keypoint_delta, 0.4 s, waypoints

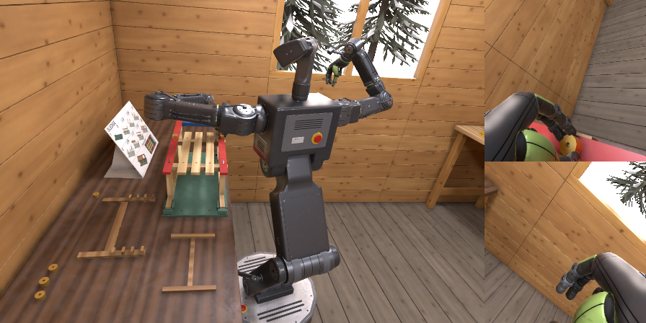R 495 353 1556, 0 100 0, -19 0 98, 34, tips 15 22 125, 24 71 126, 6 72 126, -10 40 66, -22 39 60. L -61 610 1365, -1 100 1, -65 0 -76, 19, tips 17 -31 124, 24 -63 126, 6 -66 125, -10 -40 61, -21 -39 55. Base. Camera 831, 4 48 87, 100 -7 0

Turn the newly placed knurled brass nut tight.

R500500501501500495499500503t500500500i500500500m500500500r500500500l500500499 L498501501503500528499500475t499489497i499507498m500505498r500499497l500499497 B500500500
